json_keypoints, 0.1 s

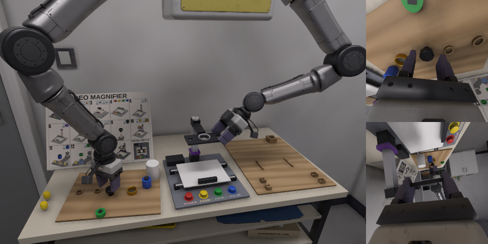R -22 -40 194, 1 71 -71, -100 3 1, 63. L -29 376 55, 0 0 -100, 65 76 0, 47. Base. Camera -713 288 584, 88 -24 -41, -25 -97 1
{"right": {"points": [-23.2, -124.2, 279.3, 19.8, -40.7, 194.0, -62.9, -38.4, 194.6]}, "left": {"points": [-28.9, 375.9, 174.9, -7.0, 401.4, 54.9, -50.5, 350.5, 54.8]}, "base": [0.0, 0.0, 0.000]}

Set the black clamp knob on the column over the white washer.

{"right": {"points": [-23.6, -124.8, 279.6, 17.3, -40.7, 195.1, -59.5, -38.6, 195.0]}, "left": {"points": [-28.2, 375.1, 159.8, -5.5, 399.9, 39.9, -50.7, 350.5, 39.8]}}
